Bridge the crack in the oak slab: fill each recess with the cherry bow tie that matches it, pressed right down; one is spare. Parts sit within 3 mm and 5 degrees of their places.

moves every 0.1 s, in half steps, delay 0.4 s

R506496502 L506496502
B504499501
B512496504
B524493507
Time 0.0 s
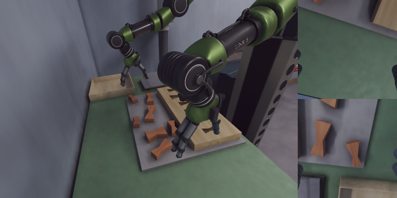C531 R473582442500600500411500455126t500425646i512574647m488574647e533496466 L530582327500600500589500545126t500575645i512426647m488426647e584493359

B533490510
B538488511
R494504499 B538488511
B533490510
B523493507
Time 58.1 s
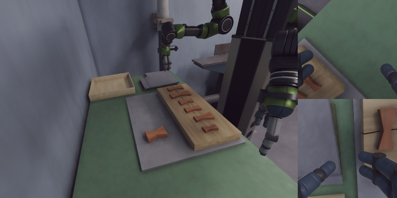C531 R519582487501600497526497404032t500474645i512524646m488524646e606526497 L574579327500600500449500414098t500558645i512443647m488443647e641529405

hold
hold
hold
hold
hold
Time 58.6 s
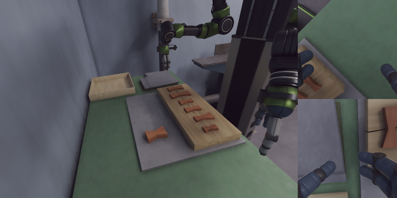C531 R519581488501600498526497404032t500474645i512524646m488524646e606526497 L574579327500600500449500414098t500558645i512443647m488443647e641529405

hold
hold
hold
hold
hold
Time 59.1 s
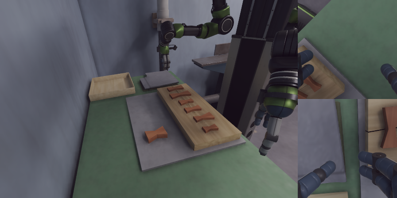C531 R519581488501600498526498404032t500474645i512524646m488524646e606526497 L574579327500600500449500414098t500558645i512443647m488443647e641529405

done
